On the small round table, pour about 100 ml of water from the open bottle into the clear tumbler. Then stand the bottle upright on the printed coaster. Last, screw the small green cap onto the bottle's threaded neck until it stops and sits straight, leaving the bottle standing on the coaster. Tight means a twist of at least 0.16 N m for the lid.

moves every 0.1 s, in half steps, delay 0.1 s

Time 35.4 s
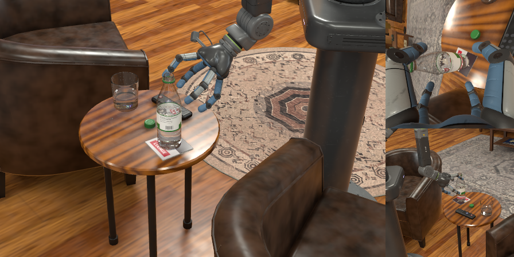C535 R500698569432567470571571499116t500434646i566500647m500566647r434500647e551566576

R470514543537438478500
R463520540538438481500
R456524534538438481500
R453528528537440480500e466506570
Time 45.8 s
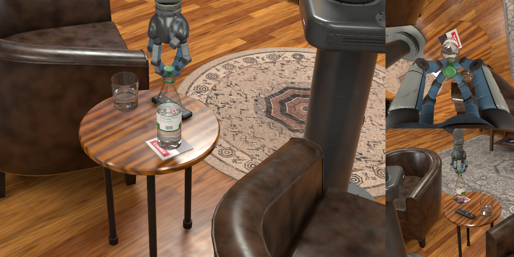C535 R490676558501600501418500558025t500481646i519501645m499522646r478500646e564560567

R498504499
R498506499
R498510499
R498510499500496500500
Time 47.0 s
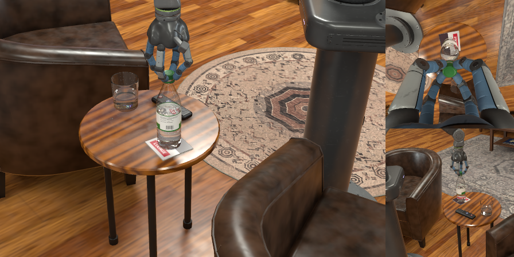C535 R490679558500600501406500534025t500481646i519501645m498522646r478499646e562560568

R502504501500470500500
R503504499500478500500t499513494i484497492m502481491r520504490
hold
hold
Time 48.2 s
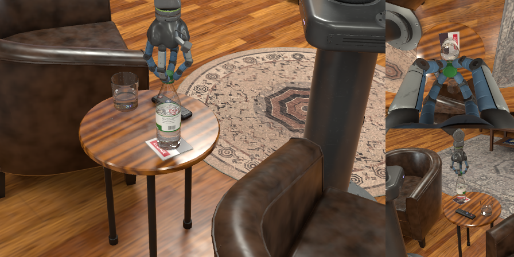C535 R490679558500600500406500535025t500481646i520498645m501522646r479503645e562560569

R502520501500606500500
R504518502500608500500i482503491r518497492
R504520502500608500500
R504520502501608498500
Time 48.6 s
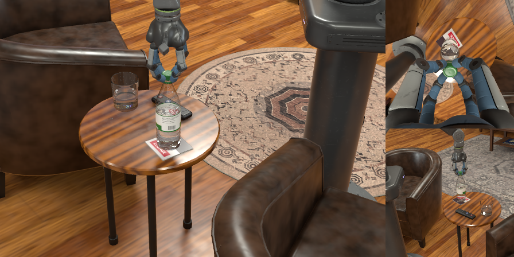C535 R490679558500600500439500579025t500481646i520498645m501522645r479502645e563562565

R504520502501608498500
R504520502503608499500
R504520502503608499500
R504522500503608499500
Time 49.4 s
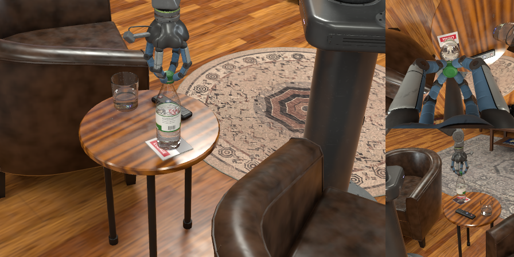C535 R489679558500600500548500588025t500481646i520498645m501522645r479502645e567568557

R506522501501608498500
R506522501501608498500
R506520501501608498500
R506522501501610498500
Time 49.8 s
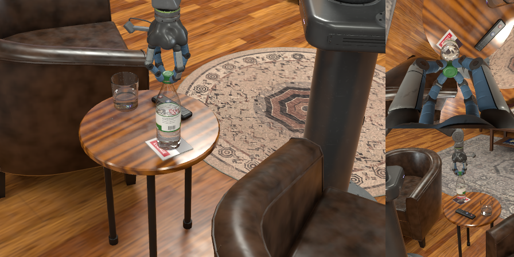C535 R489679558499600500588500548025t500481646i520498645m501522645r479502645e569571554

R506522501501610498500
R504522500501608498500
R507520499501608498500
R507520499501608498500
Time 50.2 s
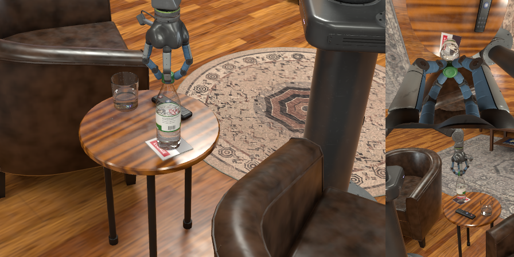C535 R489680558500600500600500492025t500481646i520498645m501522645r479502645e570574551

R507522499501608498500
R505522498501608498500
R505520498501608498500
R505520498501608498500
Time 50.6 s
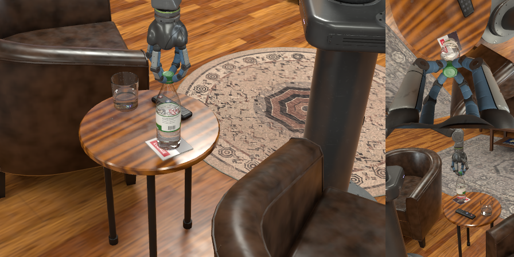C535 R489680558500600501579501439025t500481646i520498645m501522645r479502645e572578549

R505520498500608500500
R505520498500608500500
R505522498500608500500
R505520498500608500500
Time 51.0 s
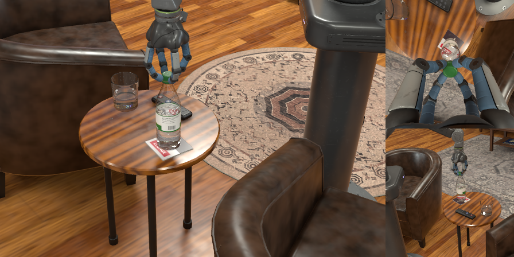C535 R489680558499600501533501406025t500481646i520498645m501522645r479502645e573581547

R505520498501608498500
R505520498499608497500
R504522497498608499500
R504520497500610500500
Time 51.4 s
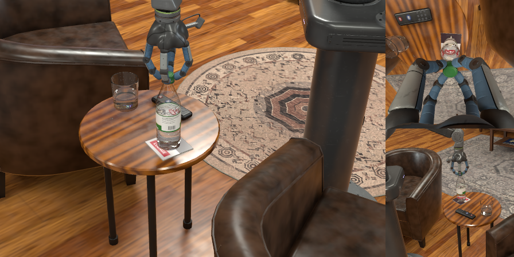C535 R490680558500600501476501403025t500481646i520496645m503522645r480504645e574583546

R503520499500610500500
R503520499500610500500
R504520500500596500500
R504520500501576498500
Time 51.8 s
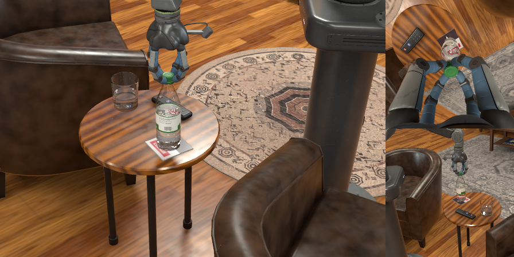C535 R489680558500600500427500431024t500481646i521494645m506521645r481506644e575586545

R504520500501556498500
R498500499500486500500
hold
hold
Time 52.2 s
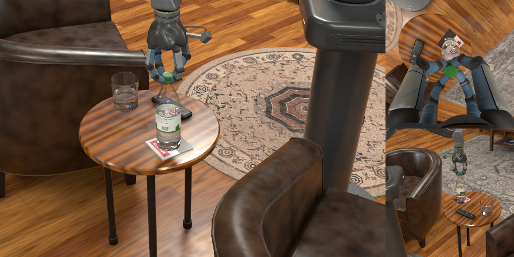C535 R490680558500600500416500446024t500481646i521494645m506521645r482506644e575587544

Ri481504492m496481492r516496492
hold
Ri481502491m499481491r517498491
hold
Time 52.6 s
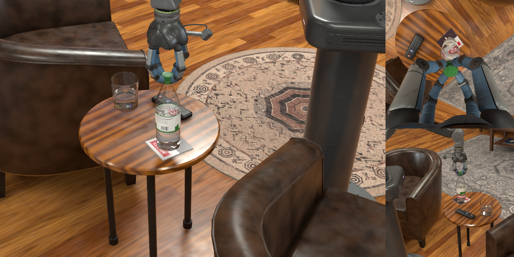C535 R489680558500600500421500439025t500481646i521496646m504522646r481504645e575586545

hold
Ri481501491r517499491
R500500500
hold
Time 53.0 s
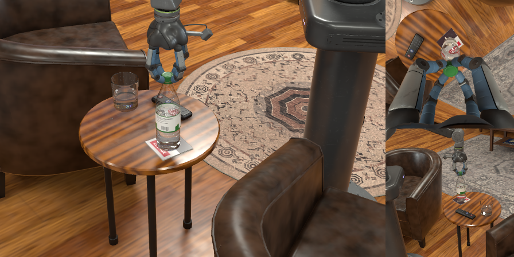C535 R489680558500600500421500439025t500481646i521495646m505522645r481505645e575586545

Ri481501491m499481491r517500491
hold
Rt500511495i484501493m499484493r514500493
Rt500505498i493501497m499493497r506499497
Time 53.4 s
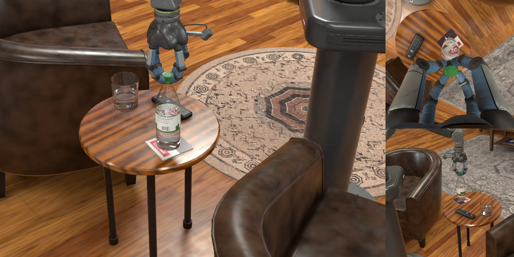C535 R489679558500600500421500439025t500481646i521494646m506522645r481506645e575586545

R500502500t500499500i500501500m499500500r500499500
Rt500499500i501500500m499501500r499499500
Rt500498500i501500500m499502500r498500500
Rt500498500i502500500m499502500r498500500
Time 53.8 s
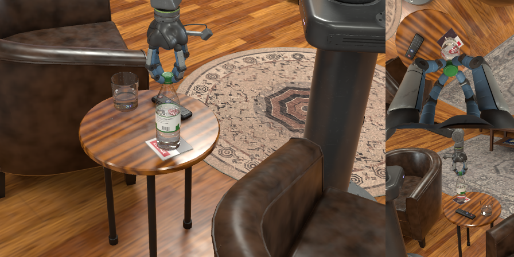C535 R489679558500600500421500439028t500479647i523494646m506523646r479505645e575586545

Rt500495500i504501500m499504500r495500500
Rt500489500i511503500m497510500r489497501
Rt500485500i515504501m496515501r484496501
Rt500483500i518504501m497519501r481496501
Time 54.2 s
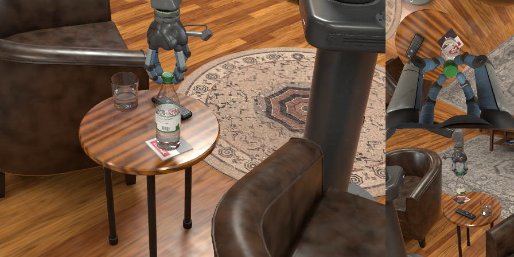C535 R489680558500600500421500439044t500470647i530496646m503530646r472503646e575586545

Rt500483500i518503501m498519501r480498501
Rt500482500i519501500m499519500r481499500
Rt500486500i515501500m499515500r485499500
Rm499508500
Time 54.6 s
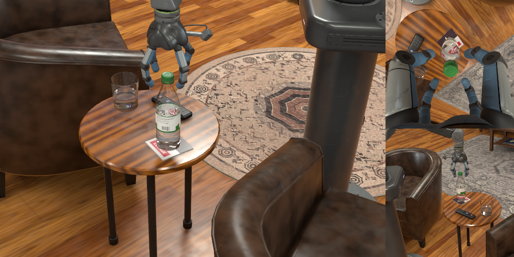C535 R489680558500600500421500439089t500448647i552500647m501553647r449501647e575586545

hold
hold
hold
R500496500
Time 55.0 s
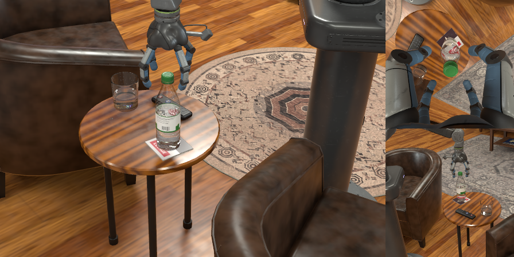C535 R489680558500600500421500439099t500443647i558500647m500558647r443500647e575586545

R500488500
R502466501
R502444501
R500424500
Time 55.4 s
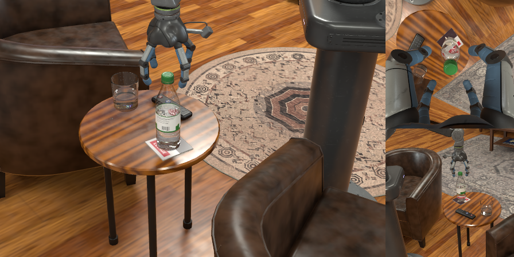C535 R489677558500600500421500439099t500443647i558500647m500558647r443500647e575585545

R500412500
R500410500
R500410500
R500426500
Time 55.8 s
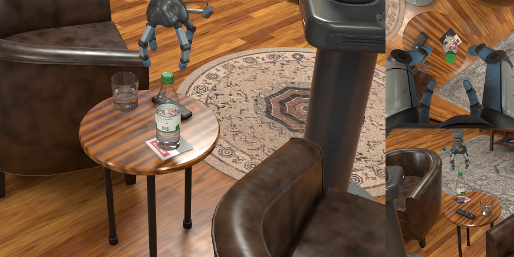C535 R489664558500600500421500439099t500443647i558500647m500558647r443500647e577579546

R500448500
R500470500
hold
hold
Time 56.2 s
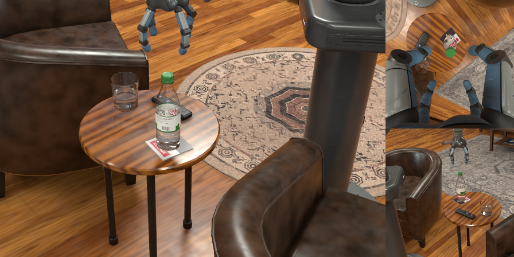C535 R490655558500600500421500439099t500443647i558500647m500558647r443500647e579575547

hold
hold
hold
hold
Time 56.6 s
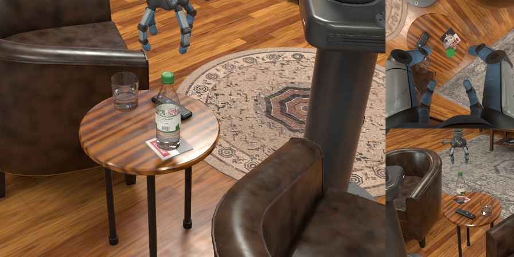C535 R490655558500600500421500439099t500443647i558500647m500558647r443500647e579574547

hold
hold
hold
hold
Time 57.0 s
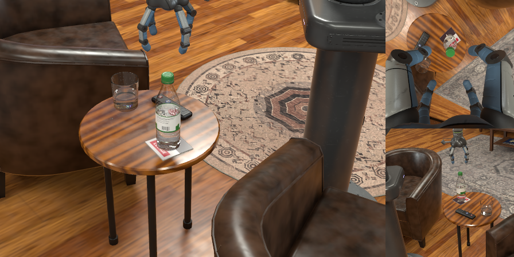C535 R490655558500600500421500439099t500443647i558500647m500558647r443500647e579574547

hold
hold
hold
hold
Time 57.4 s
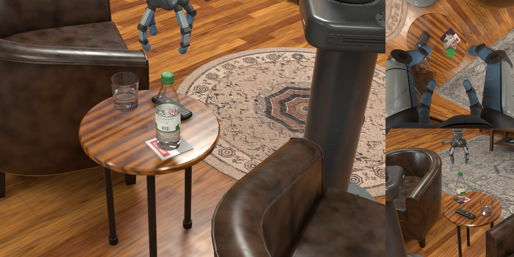C535 R490655558500600500421500439099t500443647i558500647m500558647r443500647e579574547

hold
hold
hold
hold
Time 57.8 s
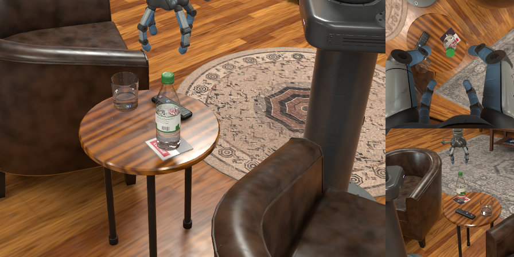C535 R490655558500600500421500439099t500443647i558500647m500558647r443500647e579574547

done
